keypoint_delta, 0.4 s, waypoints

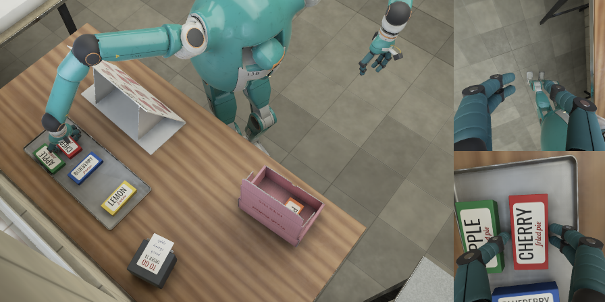R -628 1454 772, -19 97 17, 69 1 72, 65, tips 0 -42 146, 12 41 147, -12 41 146. L 494 1232 945, -11 98 -15, -87 -17 -47, 46, tips 0 32 146, 12 -31 146, -12 -31 146. Base. Camera 1479, -1 89 45, 100 1 0

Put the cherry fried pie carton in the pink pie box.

R500500500507500508493500492t500505500i500495500m500495500 L501501501497498496504500501t500500500i500500500m500500500 B500500500
